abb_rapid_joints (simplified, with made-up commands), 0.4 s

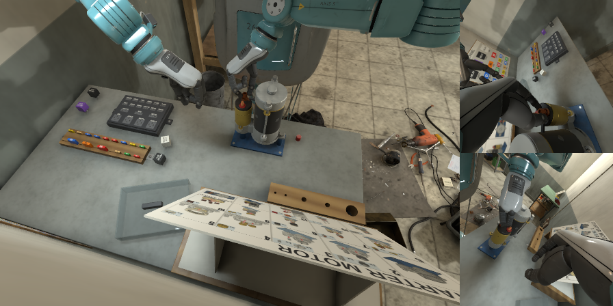R joints 111 44 -95 95 121 -62 -37, 494 -124 263, 0 0 -100, 11 99 0, 10, tips 15 29 124, 16 64 125, 6 44 74. L joints 110 20 -97 128 65 -67 49, 374 -17 205, 15 18 -97, -47 88 9, 3, tips 16 -33 125, 16 -60 125, 6 -43 69. Torso joints 290. Base. Camera 847 83 668, -49 -16 -85, -26 97 -4
T_ROB_R: MoveAbsJ [110.8,43.7,-95.1,95.1,121.1,-62.4,-37.4], v10, fine, tool0;
T_ROB_R: g_MoveTo 9.8;
T_ROB_R: Set_thumb [15.0,29.3,124.5];
T_ROB_R: Set_index [15.5,64.4,125.5];
T_ROB_R: Set_middle [6.2,43.8,74.1];
T_ROB_L: MoveAbsJ [110.3,20.1,-97.0,127.5,65.3,-67.5,48.7], v10, fine, tool0;
T_ROB_L: g_MoveTo 3.3;
T_ROB_L: Set_thumb [15.9,-33.5,124.7];
T_ROB_L: Set_index [16.1,-60.1,125.4];
T_ROB_L: Set_middle [6.5,-43.4,69.2];
Set_torso [290.1];
Set_base [0.0,0.0,0.0];

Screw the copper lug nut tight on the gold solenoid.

T_ROB_R: g_MoveTo 10.1;
T_ROB_R: Set_thumb [14.8,29.5,124.8];
T_ROB_R: Set_index [15.4,64.2,125.4];
T_ROB_R: Set_middle [6.2,44.0,74.0];
T_ROB_L: MoveAbsJ [110.3,1.6,-98.8,126.2,58.8,-104.0,108.8], v200, fine, tool0;
T_ROB_L: g_MoveTo 0.0;
T_ROB_L: Set_thumb [14.6,-38.6,124.7];
T_ROB_L: Set_index [15.1,-61.6,125.4];
T_ROB_L: Set_middle [6.5,-43.5,74.6];
